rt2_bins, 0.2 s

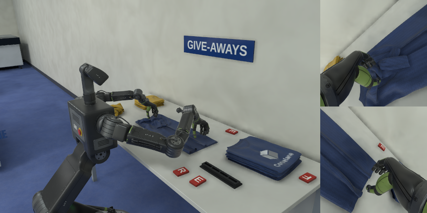R 600 -247 99, 1 0 -100, 98 17 1, 50, tips 15 14 124, 21 79 125, 4 80 125, -13 80 122, -28 82 109. L 582 253 73, 0 -1 -100, -100 2 0, 45, tips 15 -17 124, 21 -77 125, 4 -77 125, -13 -77 122, -28 -79 109. Base. Camera -435 -1341 828, 53 78 -34, 82 -58 -3

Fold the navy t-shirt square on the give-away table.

0 128 128 128 128 128 128 121 128 128 128 128 128 128 128 128 128 128 128 128 128 128 128 123 128 121 128 127 131 136 128 128 128 128 128 128 128 128 128 128 128 128 128 128 128 128 128 128
